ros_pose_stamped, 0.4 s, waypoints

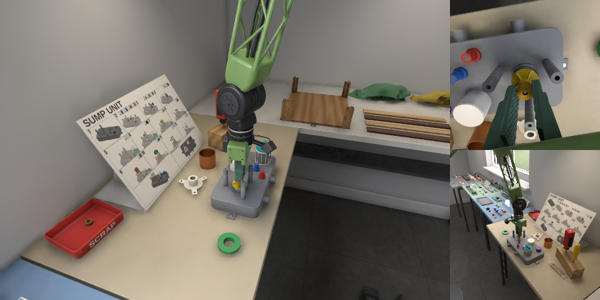R 749 14 77, 0 0 -100, -46 89 0, 20. Camera 387 480 546, 56 -63 -53, -75 -66 -2
pose: {position: {x: 0.7491, y: 0.0136, z: 0.0770}, orientation: {x: -0.238, y: 0.971, z: -0.002, w: 0.001}}
gripper: {position: 0.0203}

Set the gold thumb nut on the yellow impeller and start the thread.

pose: {position: {x: 0.7483, y: 0.0151, z: 0.0750}, orientation: {x: -0.234, y: 0.972, z: -0.002, w: 0.001}}
gripper: {position: 0.0324}
